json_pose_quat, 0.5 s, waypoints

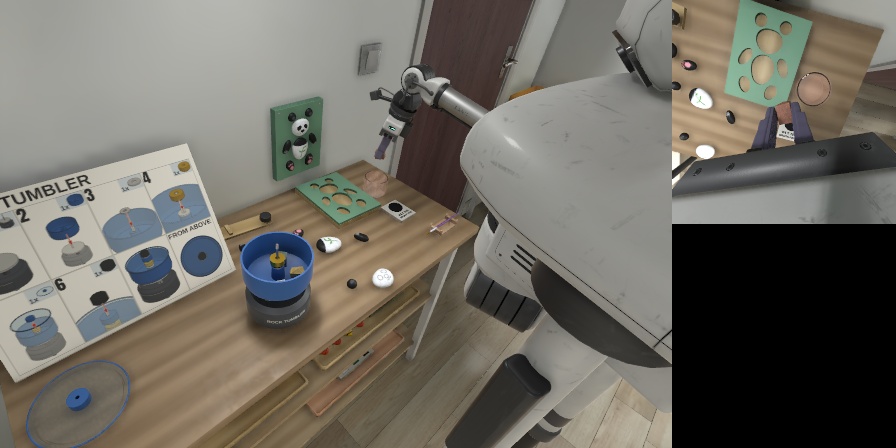R 812 -166 183, 20 18 -96, 67 -74 1, 20. Base. Camera 59 410 671, 66 -40 -63, -46 -89 8
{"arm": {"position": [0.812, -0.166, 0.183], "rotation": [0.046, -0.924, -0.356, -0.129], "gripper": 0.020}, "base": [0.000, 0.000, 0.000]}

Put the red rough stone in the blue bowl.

{"arm": {"position": [0.816, -0.046, 0.212], "rotation": [0.074, -0.699, -0.707, -0.076], "gripper": 0.000}}
